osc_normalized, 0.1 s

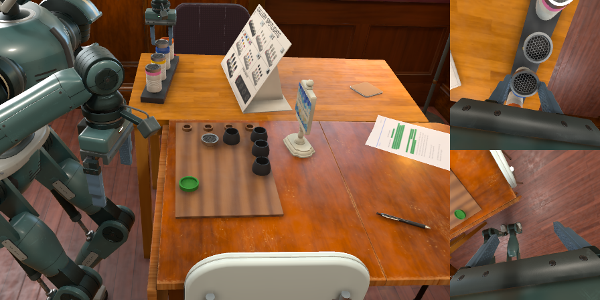R 400 -330 319, 1 0 -100, 0 -100 0, 110. L 158 678 152, 0 0 -100, -98 -22 0, 54. Base. Camera 693 -911 838, -13 80 -58, 98 20 5

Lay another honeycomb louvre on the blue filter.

[0.000, 0.000, 0.000, 0.000, 0.000, 0.000, -1.00, 0.000, 0.000, 0.000, 0.000, 0.000, 0.000, 0.14, 0.000, 0.000, 0.000]
